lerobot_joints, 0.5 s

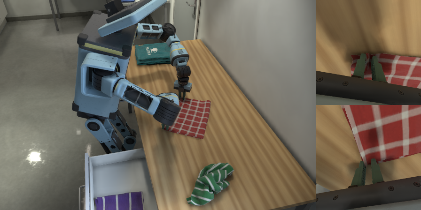R joints 94 30 -121 117 62 -63 26, 320 -125 798, 0 0 -100, 94 -33 0, 15. L joints 93 34 -113 99 -106 63 -38, 427 169 798, 0 0 -100, 94 -34 0, 15. Torso joints 486. Base. Camera 316 -1237 1893, -3 77 -64, 100 4 0
{"right_j1.pos": 94.3, "right_j2.pos": 29.8, "right_j3.pos": -121.2, "right_j4.pos": 117.1, "right_j5.pos": 62.5, "right_j6.pos": -63.1, "right_j7.pos": 26.1, "right_grip.pos": 13, "left_j1.pos": 93.1, "left_j2.pos": 33.8, "left_j3.pos": -113.4, "left_j4.pos": 99.0, "left_j5.pos": -106.3, "left_j6.pos": 62.6, "left_j7.pos": -38.5, "left_grip.pos": 14, "t1.pos": 485.9, "forward.pos": 0.0, "left.pos": 0.0, "turn_left.pos": 0.0}

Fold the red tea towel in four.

{"right_j1.pos": 96.4, "right_j2.pos": 30.6, "right_j3.pos": -119.7, "right_j4.pos": 122.8, "right_j5.pos": 63.4, "right_j6.pos": -66.4, "right_j7.pos": 29.6, "right_grip.pos": 40, "left_j1.pos": 95.7, "left_j2.pos": 37.0, "left_j3.pos": -112.9, "left_j4.pos": 106.1, "left_j5.pos": -106.4, "left_j6.pos": 65.3, "left_j7.pos": -35.5, "left_grip.pos": 40, "t1.pos": 486.1, "forward.pos": 0.0, "left.pos": 0.1, "turn_left.pos": 0.0}
